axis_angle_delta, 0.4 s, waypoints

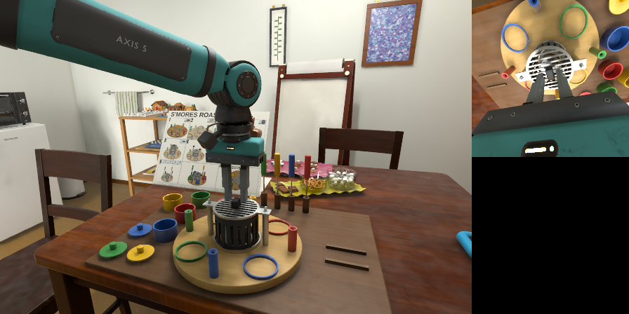R 496 -239 136, 0 0 -100, -8 100 0, 24. Camera 36 -459 359, 87 41 -27, 42 -91 -3

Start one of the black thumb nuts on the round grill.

position: 7.1 2.4 1.3; rotation: 0.00 0.00 1.00 26.6; gripper: 3.7
